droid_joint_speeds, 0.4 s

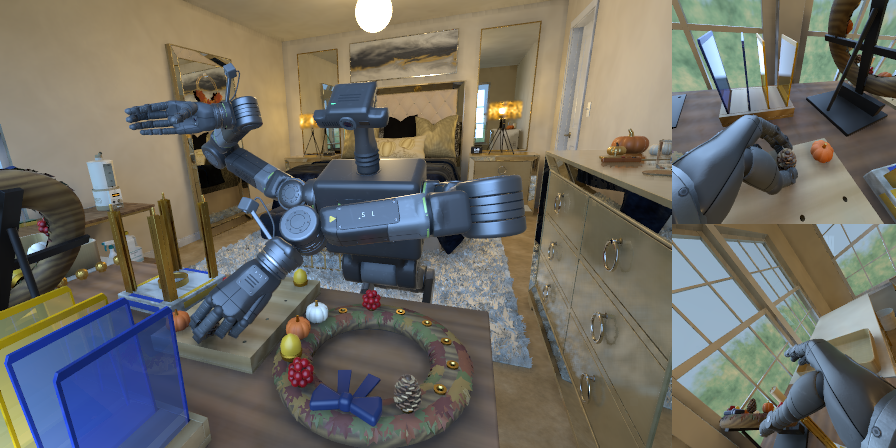R joints 41 114 32 135 61 -92 151, 430 -383 397, 98 2 -18, 5 -99 15, 96, tips 15 -12 123, 21 106 124, 4 106 125, -13 107 122, -28 104 102. L joints 121 14 -100 93 59 -45 112, 610 -140 53, 1 -64 -77, -100 -1 0, 25, tips 15 -25 124, 24 -64 126, 6 -67 125, -10 -40 64, -21 -39 58. Torso joints 91. Base. Camera 992 247 357, -89 -36 -27, -36 93 -4

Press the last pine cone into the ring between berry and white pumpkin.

[0.00, 0.00, 0.00, 0.01, -0.01, 0.00, 0.01, 0.00, 0.000, 0.000, 0.000, 0.000, 0.000, 0.000, 0.000, 0.000, 0.000, 0.000, 0.000, 0.000, 0.000, 0.000, 0.000, 0.09, 0.00, 0.00, -0.01, 0.12, -0.01, -0.05, 0.90, 0.000, -0.003, -0.001, 0.001, 0.006, -0.001, 0.000, 0.002, -0.001, 0.000, 0.001, -0.010, 0.000, -0.003, -0.007, 0.002, 0.000, 0.000, 0.000]
